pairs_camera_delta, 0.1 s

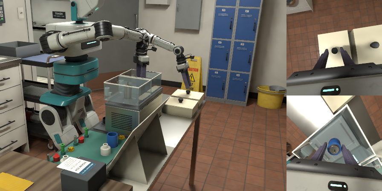R -15 -77 1693, -3 94 33, 36 31 -88, 63. L 320 -67 2017, 29 94 17, -39 28 -88, 50. Base. Camera 687, 3 -95 -32

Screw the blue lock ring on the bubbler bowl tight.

R: position x=+0 y=+0 z=+0 rotation rx=+0.6 ry=-25.0 rz=-8.9 | L: position x=+0 y=+0 z=+0 rotation rx=+0.0 ry=+0.1 rz=+0.0 | base forward=+0 left=+0 turn_left=+0.0
